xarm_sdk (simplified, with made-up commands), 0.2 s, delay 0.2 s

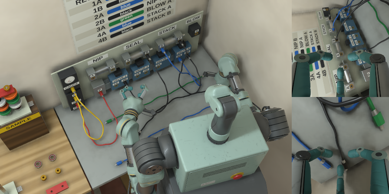R 501 -289 20, 2 -3 -100, 55 -83 3, 42, tips 0 -29 133, 25 15 132, -25 15 132. L 475 149 249, 88 -40 -26, -37 -20 -91, 42, tips 0 29 133, 25 -15 133, -25 -14 133. Base. Camera -439 353 1761, 49 -13 -86, -26 -96 -1
right.set_servo_cartesian([500.6, -288.8, 20.3, 178.1, 0.0, 33.7])
right.set_gripper_position(252)
right.move_thumb(0.0, -28.9, 132.8)
right.move_index(25.4, 14.5, 132.2)
right.move_middle(-25.2, 14.7, 132.3)
left.set_servo_cartesian([474.5, 149.1, 249.4, -106.1, -18.9, -109.4])
left.set_gripper_position(250)
left.move_thumb(0.0, 28.6, 132.7)
left.move_index(25.2, -14.7, 132.9)
left.move_middle(-25.2, -14.1, 132.7)
base.move(0.0, 0.0, 0.0)

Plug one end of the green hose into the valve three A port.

right.set_servo_cartesian([566.5, -267.6, 41.8, 175.2, -3.0, 41.3])
right.set_gripper_position(251)
right.move_thumb(0.0, -29.6, 132.5)
right.move_index(25.4, 14.8, 132.0)
right.move_middle(-25.7, 14.4, 132.5)
left.set_servo_cartesian([474.8, 149.2, 249.2, -106.1, -19.0, -109.4])
left.move_thumb(0.0, 28.5, 132.7)
left.move_index(25.0, -14.5, 132.8)
left.move_middle(-25.1, -14.2, 132.8)
base.move(0.2, 0.1, 0.0)
